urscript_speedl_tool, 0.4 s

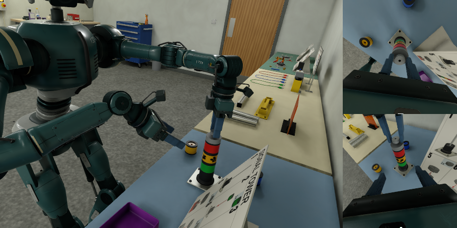R 44 352 603, 77 57 28, 34 0 -94, 81. L 174 343 646, 0 100 1, 3 1 -100, 34. Base. Camera 549, 4 42 91, 100 -10 0

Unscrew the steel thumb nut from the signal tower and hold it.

speedl(in_tool([0.000, 0.000, 0.000, 0.00, 0.00, 0.00]), a=5) # right
rq_move(67) # right
speedl(in_tool([0.000, 0.000, 0.000, 0.00, 0.00, 1.80]), a=5) # left
rq_move(177) # left
set_base([0.000, 0.000, 0.000])
